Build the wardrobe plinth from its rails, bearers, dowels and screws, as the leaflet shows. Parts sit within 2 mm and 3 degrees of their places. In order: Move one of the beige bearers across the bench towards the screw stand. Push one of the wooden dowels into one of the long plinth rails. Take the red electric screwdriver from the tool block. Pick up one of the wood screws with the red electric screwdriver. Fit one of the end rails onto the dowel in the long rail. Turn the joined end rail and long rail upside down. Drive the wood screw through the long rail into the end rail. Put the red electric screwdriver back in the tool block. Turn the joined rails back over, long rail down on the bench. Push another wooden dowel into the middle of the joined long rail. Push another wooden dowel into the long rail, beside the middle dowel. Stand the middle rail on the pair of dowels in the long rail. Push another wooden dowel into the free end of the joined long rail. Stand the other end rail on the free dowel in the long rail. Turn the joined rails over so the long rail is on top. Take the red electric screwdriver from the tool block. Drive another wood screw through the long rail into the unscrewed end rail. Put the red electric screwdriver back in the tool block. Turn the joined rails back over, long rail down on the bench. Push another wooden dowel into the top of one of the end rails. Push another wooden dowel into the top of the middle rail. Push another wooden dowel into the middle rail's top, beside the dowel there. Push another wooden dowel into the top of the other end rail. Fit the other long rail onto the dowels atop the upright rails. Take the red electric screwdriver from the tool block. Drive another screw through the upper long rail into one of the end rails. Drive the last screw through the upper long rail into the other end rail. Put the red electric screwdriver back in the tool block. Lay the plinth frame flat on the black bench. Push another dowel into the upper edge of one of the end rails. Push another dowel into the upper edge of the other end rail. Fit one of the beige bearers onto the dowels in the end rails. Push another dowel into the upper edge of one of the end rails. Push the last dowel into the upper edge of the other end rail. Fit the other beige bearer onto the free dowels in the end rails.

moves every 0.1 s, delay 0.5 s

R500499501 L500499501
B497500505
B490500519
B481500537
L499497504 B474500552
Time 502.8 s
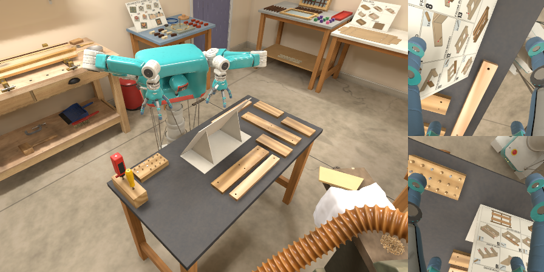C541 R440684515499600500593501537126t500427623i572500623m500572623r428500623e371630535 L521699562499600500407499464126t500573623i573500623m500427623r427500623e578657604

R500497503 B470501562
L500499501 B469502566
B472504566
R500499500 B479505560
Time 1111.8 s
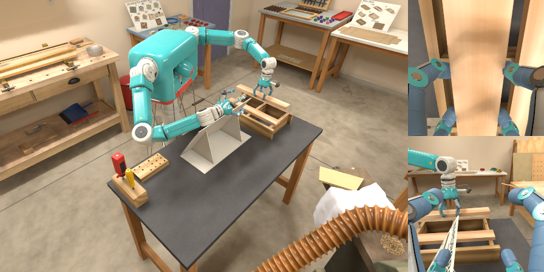C541 R540673520575500566547571447092t500447623i553500623m500553623r447500623e431692475 L594721606498600499501499400065t500541622i538500622m500462622r459500622e559653667

Li453498472r550498472
Li453498472r550498472
L499496500i453497472r550497472
Li453497472r550497472
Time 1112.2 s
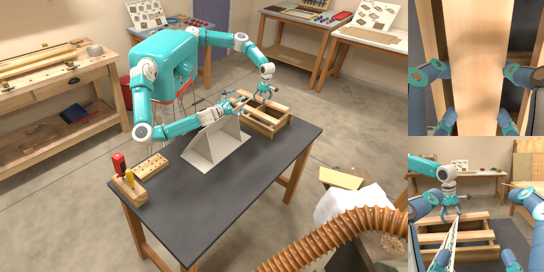C541 R540673520575500566547571447092t500447623i553500623m500553623r447500623e431692475 L594728606500600500501500400065t500541622i538500622m500462622r459500622e559656667

Li453497472r550497472
Li453497472r550497472
Li453497472r550497472
L500498500i453497472r550497472
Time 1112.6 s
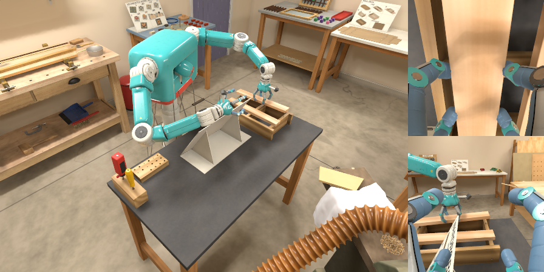C541 R540673520575500566547571447092t500447623i553500623m500553623r447500623e431692475 L594728606500600500501500400065t500541622i538500622m500462622r459500622e559656667

L502502499502500501500i453497472r550497472
L503507497504501503500i453497472r550497472
L502509497504501503500i453497472r550497472
L500508498i453497472r550497472
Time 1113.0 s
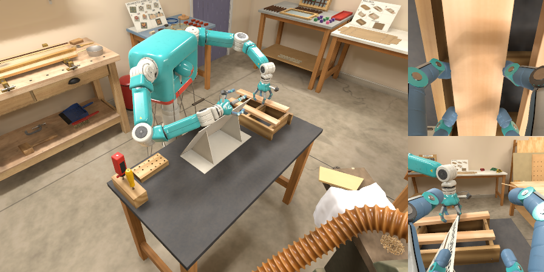C541 R540673520575500566547571447092t500447623i553500623m500553623r447500623e431692475 L594727606500600500501500400065t500541622i538500622m500462622r459500622e559656667

L499504500501500500500t500467487i453497472r550497472
Li453497472r550497472
Li453497472r550497472
Li453497472r550497472
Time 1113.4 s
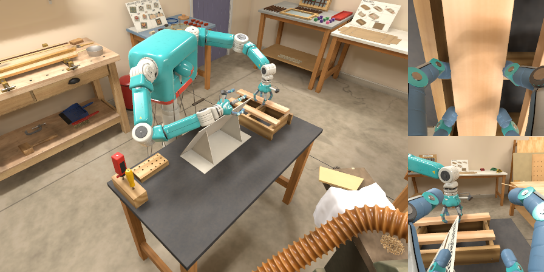C541 R540673520575500566547571447092t500447623i553500623m500553623r447500623e431692475 L595729606498600503500503400065t500541622i538500622m500462622r459500622e559658663

Li453497472r550497472
L500500501i453497473r550497473
L500503501i453497473r550497473
L499505500i453497473m499548471r550497473
